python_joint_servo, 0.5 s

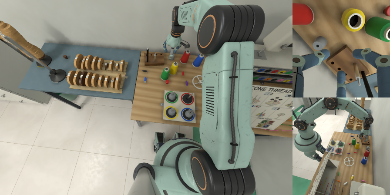R joints -10 46 69 -2 54 -106, 611 114 140, 5 0 -100, -47 88 -2, 50, tips 0 -33 147, 29 17 147, -29 17 147. Torso joints 267. Base. Camera 30 217 739, 36 4 -93, 11 -99 0
arm.servo_j([-0.183, 0.806, 1.197, -0.041, 0.950, -1.858])
arm.gripper.move(0.050)
arm.move_thumb(0.000, -0.033, 0.147)
arm.move_index(0.029, 0.017, 0.147)
arm.move_middle(-0.029, 0.017, 0.147)
torso.move(0.267)
base.move(0.000, 0.000, 0.000)

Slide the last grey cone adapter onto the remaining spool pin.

arm.servo_j([-0.184, 0.806, 1.198, -0.041, 0.949, -1.857])
arm.gripper.move(0.051)
arm.move_middle(-0.029, 0.016, 0.146)
base.move(0.006, 0.013, -0.001)
